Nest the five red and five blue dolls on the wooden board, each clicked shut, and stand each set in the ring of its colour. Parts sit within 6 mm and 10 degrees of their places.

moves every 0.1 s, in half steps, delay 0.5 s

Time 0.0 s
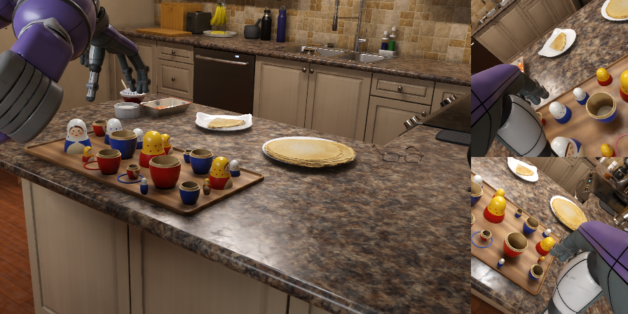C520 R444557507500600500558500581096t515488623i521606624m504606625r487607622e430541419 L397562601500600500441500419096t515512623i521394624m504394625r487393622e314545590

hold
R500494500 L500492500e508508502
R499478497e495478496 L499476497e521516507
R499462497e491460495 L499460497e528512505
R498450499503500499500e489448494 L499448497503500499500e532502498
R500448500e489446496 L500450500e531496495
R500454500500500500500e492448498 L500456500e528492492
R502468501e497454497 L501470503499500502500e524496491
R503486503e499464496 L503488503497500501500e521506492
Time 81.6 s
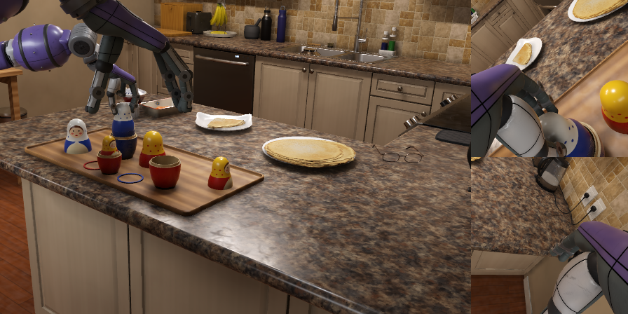C520 R469542423500600500594500535096t515488623i521606624m504606625r487607622e406522358 L428595612500600500427500431035t515479625i524429625m505428625r490457556e336561590

L500502500t500487497i500506499m500506498
Lt500496500i500502500m500502500
Lt500501500i500499500m500499500
L500496500t500501500i500499500m500499500
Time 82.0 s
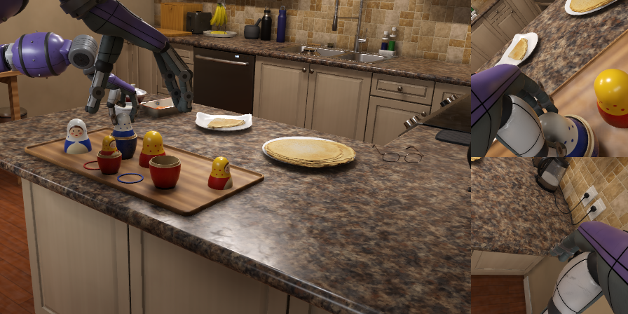C520 R469542423500600500594500535096t515488623i521606624m504606625r487607622e406522358 L428601612500600500427500431035t515479625i524429625m505428625r490457556e335560590

L500478500t500501500i500498500m500498500
L500458500t500502500i500497500m500498500
L503448497t500506500i500494500m500495500r500501502
L508448494t500509500i500490500m500491500r500501505
L524458484500504500500m501492500r500501505
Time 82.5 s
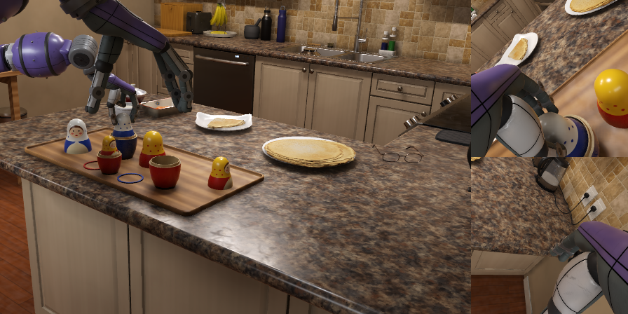C520 R469542423500600500594500535096t515488623i521606624m504606625r487607622e406522358 L428601612500600500427500431037t514480625i524429625m505427625r490457556e335560590

L542470473500506500500r500501505
L561482459500508500500t501502500r500501505e573522507
L575494448500510500500i499499500r500501504e581524503
L586504441500512500500r500501503e591526497
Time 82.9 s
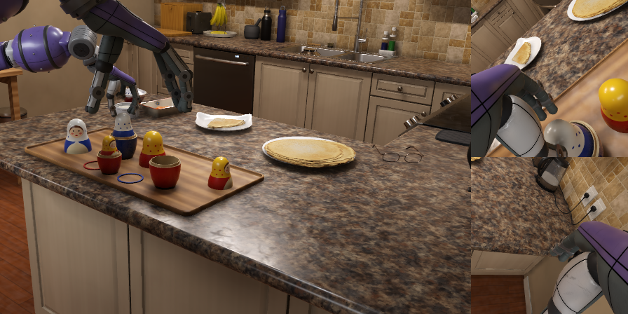C520 R469542423500600500594500535096t515488623i521606624m504606625r487607622e406522358 L428593611500600500427500431043t514483625i524425625m505424625r490457556e336561591

L585514443500512500500e587526492
L586518441500512500500e584522487
L586522441500512500500r500500501
L588526442501512498500
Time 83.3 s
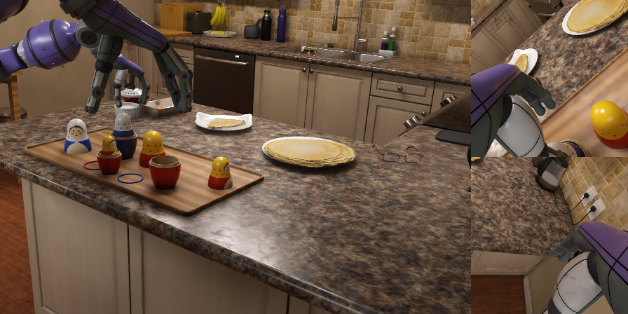C520 R469542423500600500594500535096t515488623i521606624m504606625r487607622e406522358 L436586606500600500425500434058t514490625i524417625m506417625r490459562e347565592

L585530443501512498500
L586532441501514498500
L586532441501512498500
L586532441500512500500
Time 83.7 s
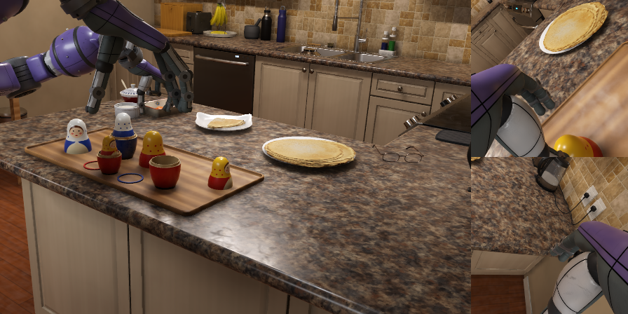C520 R469542423500600500594500535096t515488623i521606624m504606625r487607622e406522358 L455588593499600499419499441059t515490625i523416625m506417625r490460565e367570590

L584532441500512500500
L575528448501510498500
L564526457501510498500e550500461
L543520472e529498476
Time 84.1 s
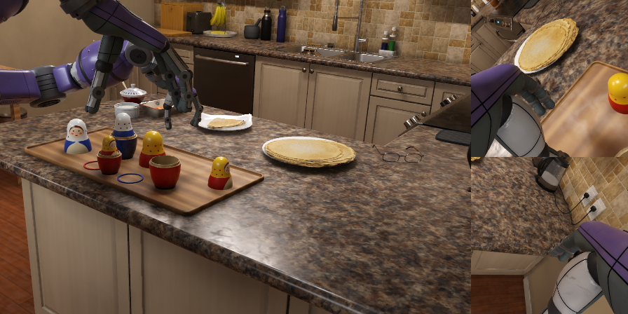C520 R469542423500600500594500535096t515488623i521606624m504606625r487607622e406522358 L474595580500600500414500450059t515490625i523416625m506417625r490460566e384574584

L524516483501504498500
L510508495
L503504499
hold
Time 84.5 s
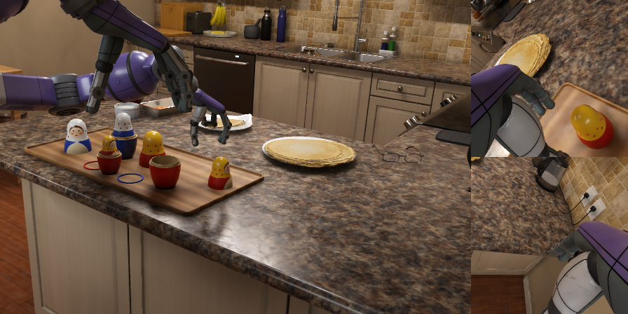C520 R469542423500600500594500535096t515488623i521606624m504606625r487607622e406522358 L492601568499600500410499457059t515490625i523416625m506417625r490460566e400576574

hold
L500512500t500498500i500503500m500503500
L500528500t500496500i500505500m500505500
L498540499i500505500
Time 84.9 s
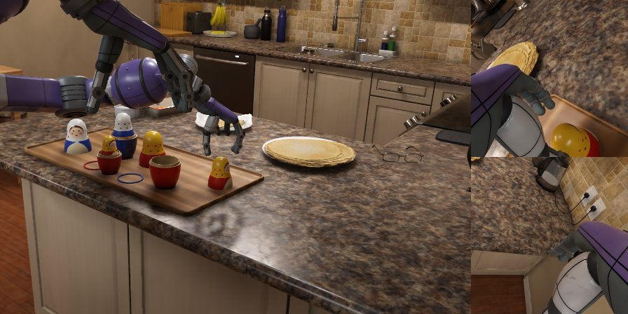C520 R469542423500600500594500535096t515488623i521606624m504606625r487607622e406522358 L499605564500600500408500460059t515490625i523416625m506417625r490460566e405576570

L498542499t500496500i500505500m500505500
L500530500t500496500i500505500m500505500
L499518502t500496500i500505500m500505500
Lt500496500i500505500m500505500
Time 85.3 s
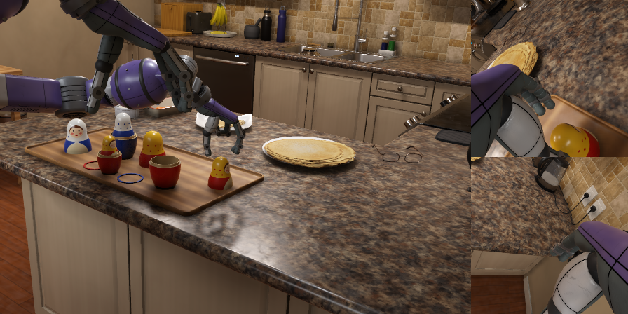C520 R469542423500600500594500535096t515488623i521606624m504606625r487607622e406522358 L499606563500600500408500460058t515490625i523417625m506417625r490460566e405577570

Lt500495500i500505500m500505500
Lt500495500i500504500m500504500
Lt499500500i501500500m500505500
Lt500494499i500502500m500502500r500500499
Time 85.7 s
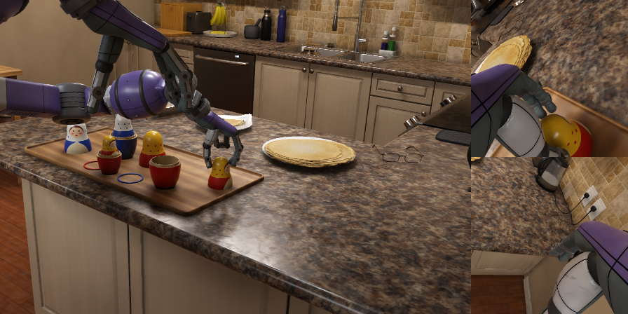C520 R469542423500600500594500535096t515488623i521606624m504606625r487607622e406522358 L499614563500600500408500460047t515485625i523423625m506424625r490460566e404581570

Lt501487497i499505499m500504498r500500497
Lt501488498m500503498
Lt500491498i500503499r500500497
L500496500t500491499i500505499m500505499r500500497
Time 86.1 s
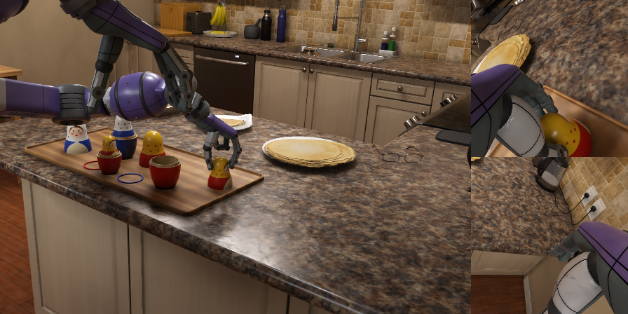C520 R469542423500600500594500535096t515488623i521606624m504606625r487607622e406522358 L499615564500600500408500460038t515482625i523429625m506429625r490460566e403581570

L498480499t500489498i500506499
L491462501i499506499m500506498r500500497
L475450505t501487498i499507499m500508498r500499497
L457444509t501486498
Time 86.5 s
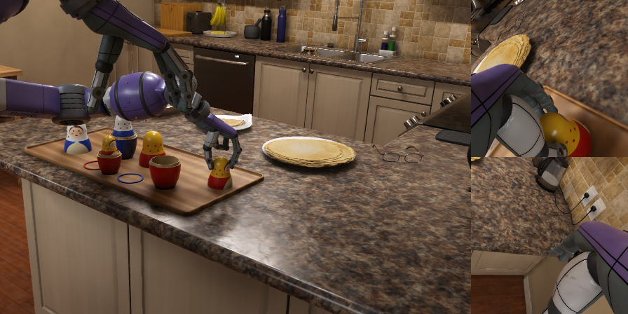C520 R469542423500600500594500535096t515488623i521606624m504606625r487607622e406522358 L498615564500600500408500460036t516480624i523429625m506429625r490460563e403581570

L436438515500502500500r500499497
L420434521t501484497i499507499e443474547
L412434520499504502500t502483496i499508498m500508497r500499498
L408438519499504502500t502482496i499509498m500509497
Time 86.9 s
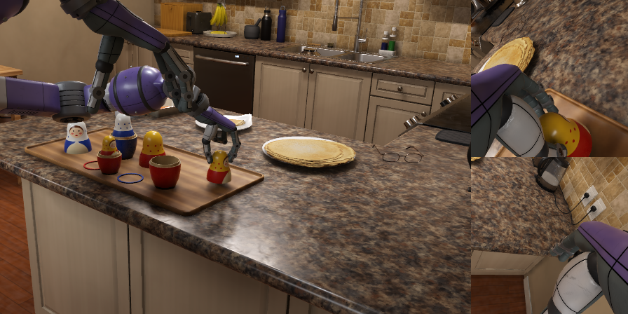C520 R469542423500600500594500535096t515488623i521606624m504606625r487607622e406522358 L497609564500600500408500461036t515480624i524429625m506429625r490459560e403580570

L407446521499504502500r500499499
L407452523t501482496
L407458521499504502500
L407466521
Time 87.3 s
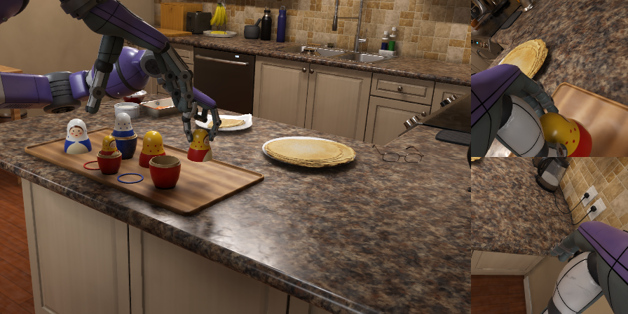C520 R469542423500600500594500535096t515488623i521606624m504606625r487607622e406522358 L483595567501600500408501461035t515480625i524429626m506429625r490458557e394576578

L407474521499504502500
L407484521
L409494522
L409504522497504501500
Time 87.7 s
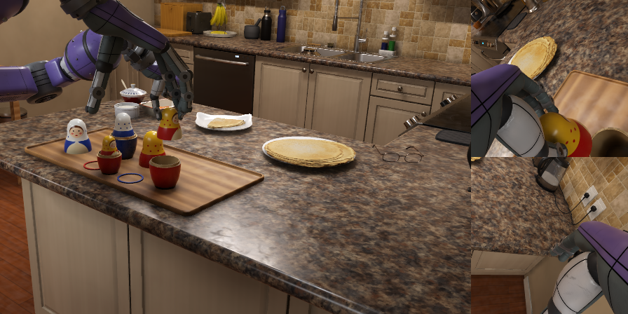C520 R469542423500600500594500535096t515488623i521606624m504606625r487607622e406522358 L463584572501600500407501464035t516480624i524430625m506429625r490457556e379571587

L421514519
L432522516500502500500
L455532511500502500500
L473534504
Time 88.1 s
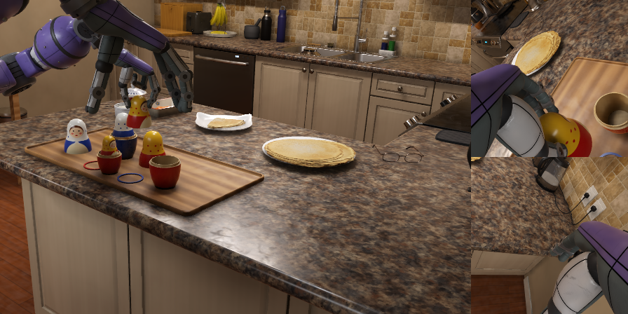C520 R469542423500600500594500535096t515488623i521606624m504606625r487607622e406522358 L442579576500600501406501466035t516480624i524430625m506429625r490457556e360567592

L489522503
hold
hold
hold
